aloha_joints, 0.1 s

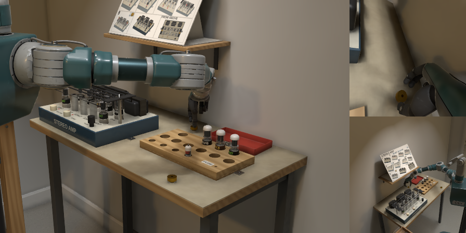R joints 83 58 -98 73 101 -39 -17, 651 -320 834, 0 1 -100, 90 45 0, 41, tips 15 19 124, 23 75 125, 6 75 125, -10 40 66, -22 39 60. Torso joints 637. Base. Camera -825 -877 1361, 87 38 -31, 40 -92 1
[1.453, 1.004, -1.715, 1.273, 1.764, -0.688, -0.294, 0.42, 0.015, 0.019, 0.124, 0.023, 0.075, 0.125, 0.006, 0.075, 0.125, -0.010, 0.040, 0.066, -0.022, 0.039, 0.060, 0.637, 0.000, 0.000, 0.000]

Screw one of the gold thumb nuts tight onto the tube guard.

[1.442, 1.005, -1.713, 1.270, 1.766, -0.680, -0.300, 0.42, 0.015, 0.019, 0.124, 0.023, 0.075, 0.125, 0.006, 0.074, 0.125, -0.010, 0.040, 0.067, -0.021, 0.039, 0.060, 0.637, 0.000, 0.000, 0.000]
